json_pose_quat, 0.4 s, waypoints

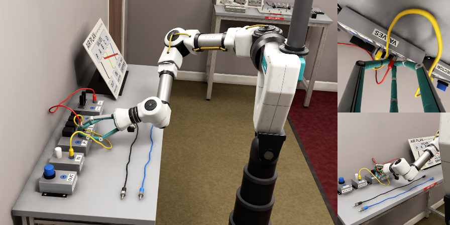R 678 -53 74, 92 5 -38, -4 100 3, 7, tips 0 -19 199, 4 4 198, -4 4 198. Base. Camera 284 1252 894, 5 -88 -47, -99 -9 7
{"arm": {"position": [0.678, -0.053, 0.074], "rotation": [0.555, -0.010, 0.831, 0.024], "gripper": 0.007, "thumb": [0.000, -0.019, 0.199], "index": [0.004, 0.004, 0.198], "middle": [-0.004, 0.004, 0.198]}, "base": [0.000, 0.000, 0.000]}

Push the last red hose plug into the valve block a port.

{"arm": {"position": [0.681, -0.058, 0.080], "rotation": [0.436, -0.016, 0.899, 0.020], "gripper": 0.033, "thumb": [0.000, -0.022, 0.199], "index": [0.021, 0.011, 0.199], "middle": [-0.021, 0.012, 0.200]}}
